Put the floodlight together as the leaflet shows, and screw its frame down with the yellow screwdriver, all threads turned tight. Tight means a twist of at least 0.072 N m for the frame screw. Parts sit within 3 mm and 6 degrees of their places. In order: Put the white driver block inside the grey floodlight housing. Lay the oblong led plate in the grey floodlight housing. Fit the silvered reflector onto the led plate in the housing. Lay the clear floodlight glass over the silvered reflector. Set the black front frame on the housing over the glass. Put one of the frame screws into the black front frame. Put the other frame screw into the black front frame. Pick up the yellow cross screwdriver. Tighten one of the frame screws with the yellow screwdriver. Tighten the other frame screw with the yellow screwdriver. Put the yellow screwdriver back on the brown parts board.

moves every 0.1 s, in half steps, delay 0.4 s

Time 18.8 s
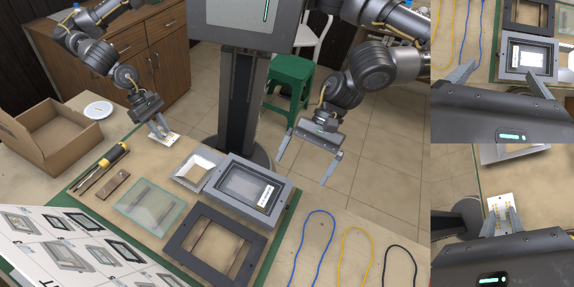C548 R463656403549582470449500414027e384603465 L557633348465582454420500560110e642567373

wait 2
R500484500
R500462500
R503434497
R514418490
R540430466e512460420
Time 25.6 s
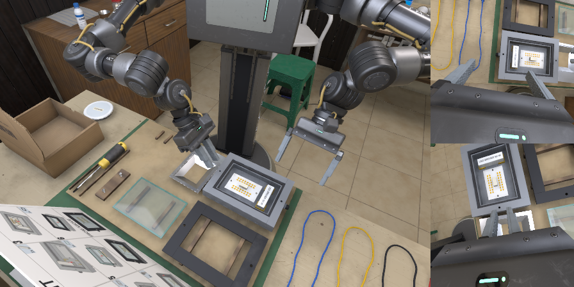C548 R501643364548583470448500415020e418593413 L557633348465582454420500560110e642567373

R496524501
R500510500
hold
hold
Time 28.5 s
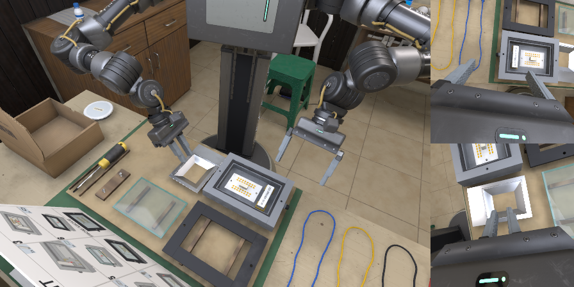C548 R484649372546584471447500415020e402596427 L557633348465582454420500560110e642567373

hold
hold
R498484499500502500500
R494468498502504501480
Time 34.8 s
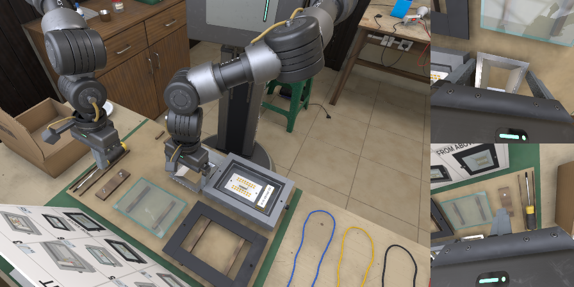C548 R432634352493599488415500552000e411545411 L485657360497600495416500555110e541561369

L500500500500500500490
hold
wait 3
L500482500
L500464500
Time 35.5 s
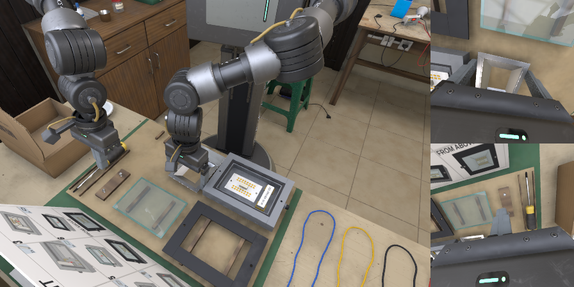C548 R432634352493599488415500552000e411545411 L484657360497600496416500555103e541561369

L500446500
L502436501500502500500
L508428500500510500500
L517428499501520498500
L524448497501530498500
L528474496500536500500
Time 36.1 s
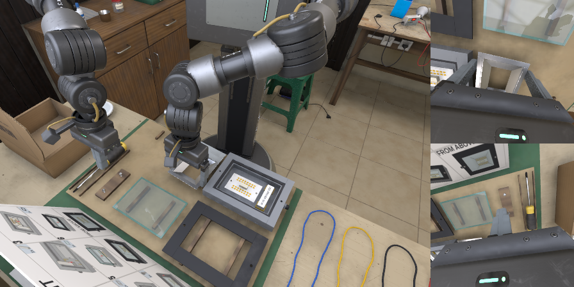C548 R432634352493599488415500552000e411545411 L484651360497600495416500555103e542557368

L531492495502540501500
L530500497502540501500
L530502497500540500500
L530500497500540500500
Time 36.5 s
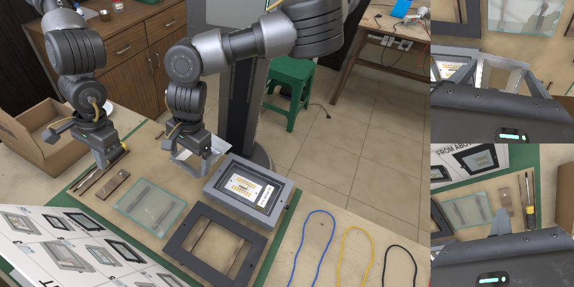C548 R432634352493599488415500552000e411545411 L487638360497600495424501564103e546547367

L530500497500540500500
L532502497500540500500
L532502497500540500500
L531500495501540498500e520482496
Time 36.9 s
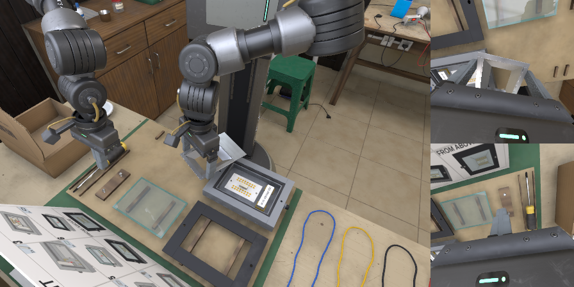C548 R432634352493599488415500552000e411545411 L493638359496600497444500583103e553544364

L530500497501540498500
L530500497500540500500
L532502497500540500500
L532502497500542500500
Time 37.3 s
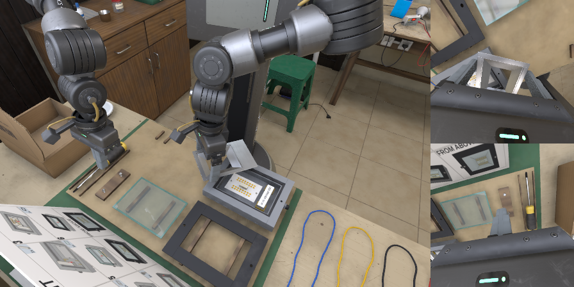C548 R432634352493599488415500552000e411545411 L499638358495600498469500595103e558542362

L532502497500540500500
L530502497500540500500
L530500497500540500500
L530500497500540500500
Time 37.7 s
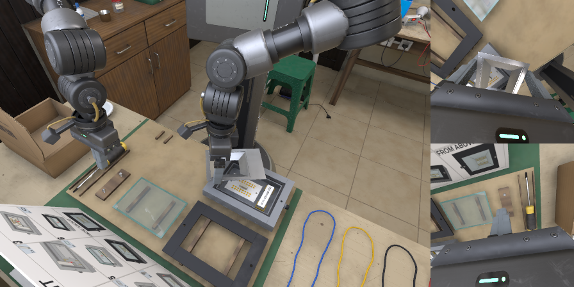C548 R432634352493599488415500552000e411545411 L505638358495600499496501600103e563539361

L532504497500540500500
L530510497500538500500
L521522498501528498500
L513534498501516498500
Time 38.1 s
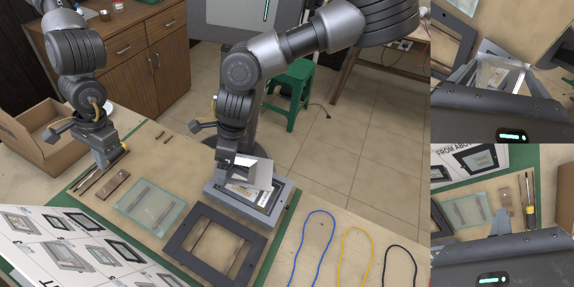C548 R432634352493599488415500552000e411545411 L511639357495600501524501597103e568537360

L504534499500508500500
L502524501
L500510500
hold
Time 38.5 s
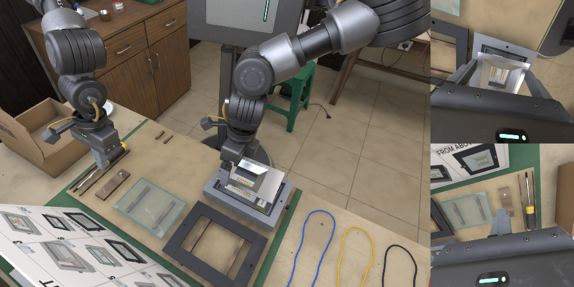C548 R432634352493599488415500552000e411545411 L517641356495600502548501588103e572537360

hold
hold
hold
hold
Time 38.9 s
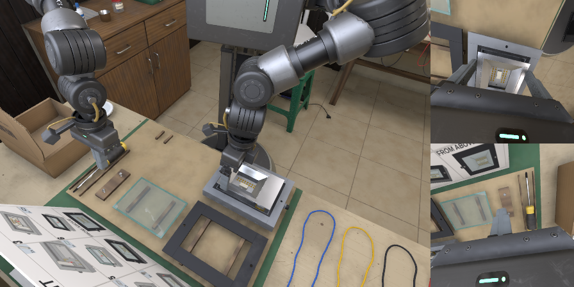C548 R432634352493599488415500552000e411545411 L518646356495600502551501586103e572541359

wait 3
L500510500
L500518500498500499500
L500522500
L498516499497500501500
L500510500
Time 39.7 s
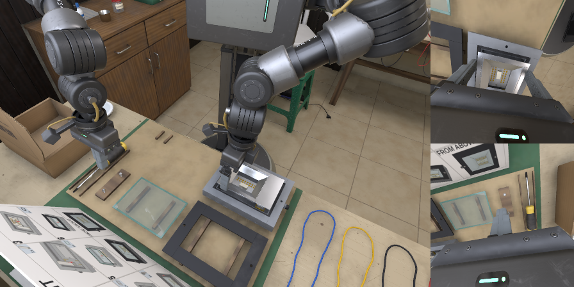C548 R432634352493599488415500552000e411545411 L518646356495600502551501586103e572541359

hold
hold
hold
hold
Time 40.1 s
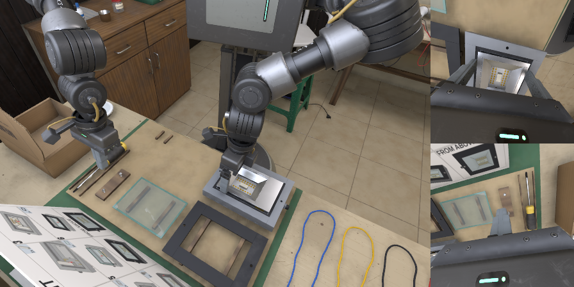C548 R432634352493599488415500552000e411545411 L517649356495600501551501586103e571543359

L498500499
hold
hold
hold
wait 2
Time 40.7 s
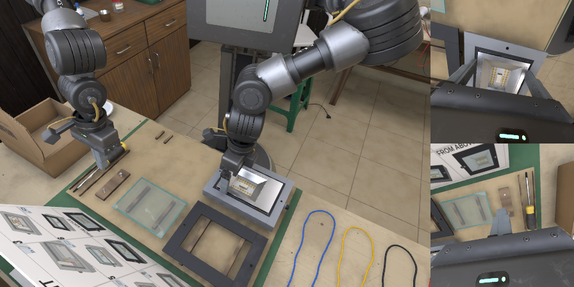C548 R432634352493599488415500552000e411545411 L517650356495600501551502586103e571544358

hold
L499498502500500500510
hold
L500500500
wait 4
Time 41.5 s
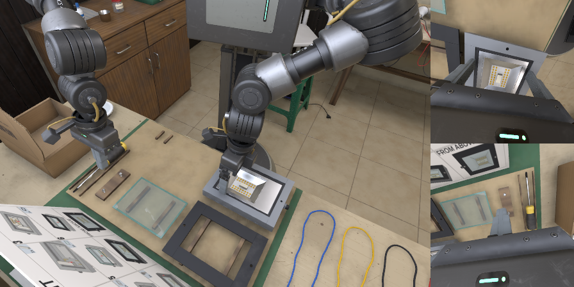C548 R432634352493599488415500552000e411545411 L517650356495600501551502586110e571544358

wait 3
R514506496 L500482500
R530516491 L498464499500498500460e503468505
R542538488 L494444494499492504460
R543554488 L488436486498484508460
R530556492 L480450477496474511460
R514544496 L475476473494466513467
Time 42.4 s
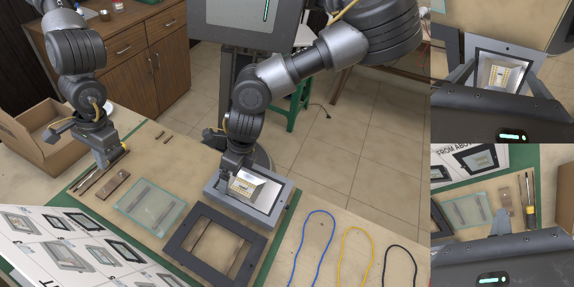C548 R433634352493599488415500552000e411545411 L517649356495600501551502586110e571543359

R501524498 L469492472494462513500
L470496470493462515500
L470498470495462515500
L472498470495462515500
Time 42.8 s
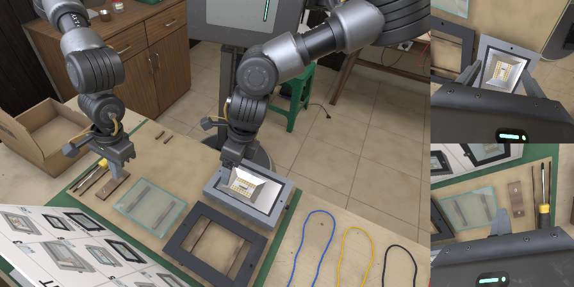C548 R441643350493599489415500552000e417551406 L515638354490600499542505591079e574536359

L472498470493462515500
L470496468493462515500
L470498470493464515500
L470498468493462515500
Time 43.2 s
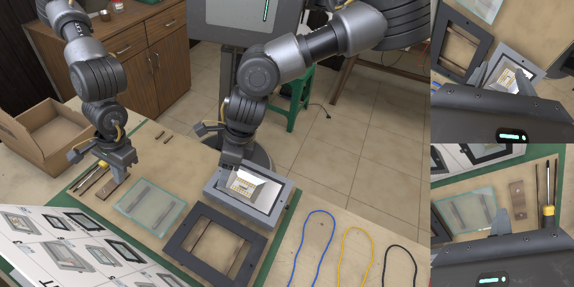C548 R441646349493599488415500552000e418553406 L509637348482598491516512598060e575538359

L472498468493462517500
L474498469493462517500
L474498469493464515500
L472496468493464515500e478506504
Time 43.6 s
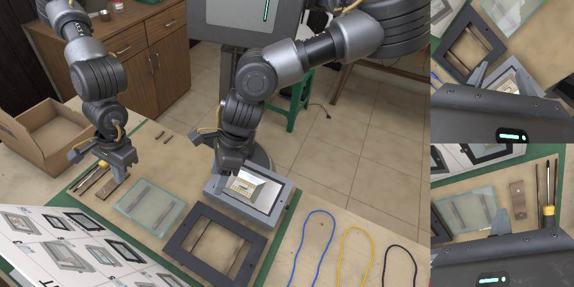C548 R441646349493599488415500552000e418553406 L503637342476596482489516598060e574542358

L472496468493462515500e478510504
L474496469493462515500e476516503
L473498471495462515500e474516504
L474498469493464515500e471516506
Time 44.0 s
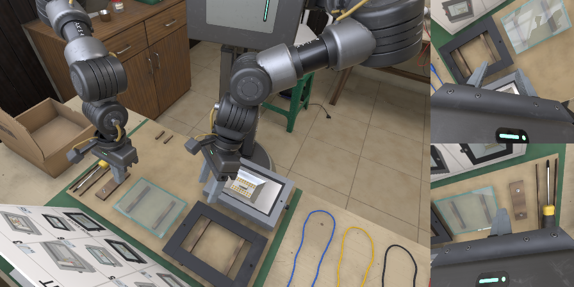C548 R441646349493599488415500552000e418553406 L498636335473592471463517591060e572545358

L475500467493462515500
L476504469493462515500
L477518472493464515500
L481530475494470513500
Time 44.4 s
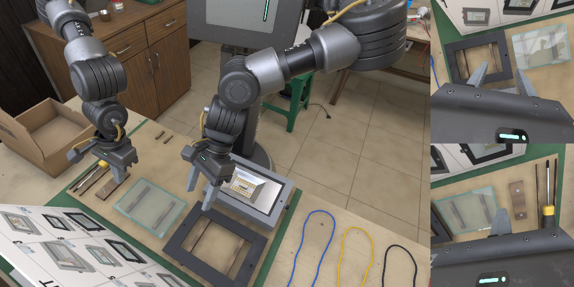C548 R441646349493599488415500552000e418553406 L493636329472588461439516578060e567548359

L488538484496480507500
L494536492
L499524497
hold
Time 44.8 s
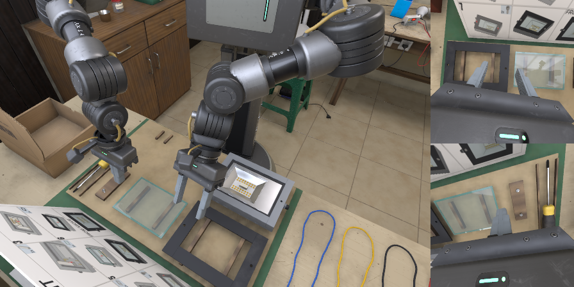C548 R441646349493599488415500552000e418553406 L488637323475583450420511559060e561552360

hold
hold
hold
hold
